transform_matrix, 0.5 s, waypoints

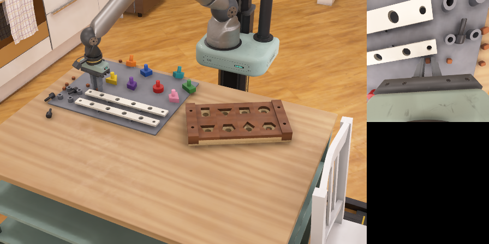R 526 -344 26, 0 0 -100, -10 -99 0, 16. Camera 1871 694 1098, -72 -35 -60, -43 90 -1
matrix: 0.995 -0.102 0.004 0.526 -0.102 -0.995 -0.003 -0.344 0.004 0.003 -1.000 0.026; gripper: 0.016

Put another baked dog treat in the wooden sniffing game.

matrix: 0.995 -0.102 0.004 0.527 -0.102 -0.995 -0.004 -0.343 0.004 0.003 -1.000 0.033; gripper: 0.009
